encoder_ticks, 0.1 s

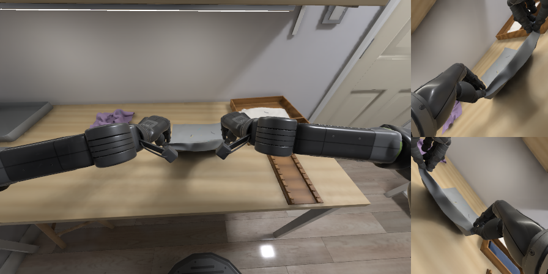R joints 99 47 -87 130 39 -73 66, 507 -99 142, 32 1 -95, 88 37 30, 0, tips 15 36 125, 22 48 125, 4 48 126, -13 47 122, -27 49 109. L joints 92 48 -79 131 38 -78 64, 502 109 139, 32 1 -95, -90 32 -30, 0, tips 16 -37 125, 22 -50 125, 4 -48 126, -12 -47 121, -28 -48 109. Torso joints 176. Base. Head -3 36. Camera 168 -4 497, 69 -4 -72, -5 -100 1
3176,2584,1063,3523,2497,1223,2800,0,15,36,125,22,48,125,4,48,126,-13,47,122,-27,49,109,3098,2589,1146,3540,2479,1161,2782,0,16,-37,125,22,-50,125,4,-48,126,-12,-47,121,-28,-48,109,176,0,0,2048,2014,2458

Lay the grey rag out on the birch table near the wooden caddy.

3161,2586,1052,3543,2540,1208,2813,0,16,51,121,20,41,122,5,44,124,-13,48,122,-27,49,109,3078,2592,1138,3566,2515,1138,2807,0,16,-50,121,20,-44,124,5,-44,124,-12,-47,121,-28,-49,109,176,0,0,2048,2014,2459
